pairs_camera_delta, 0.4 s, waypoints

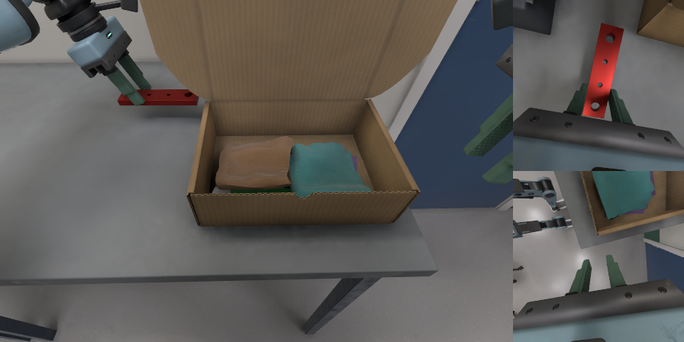R 248 -13 266, -8 64 77, 1 -77 64, 28. L -235 -160 506, 34 60 72, 0 77 -64, 39. Base. Head 0 50. Camera 349, 0 -64 -77

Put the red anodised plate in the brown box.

R: position x=+0 y=+0 z=+0 | L: position x=-19 y=+37 z=-40 rotation rx=+0.0 ry=+0.1 rz=-0.1 grip=-39 | base forward=+0 left=+0 turn_left=+0.0
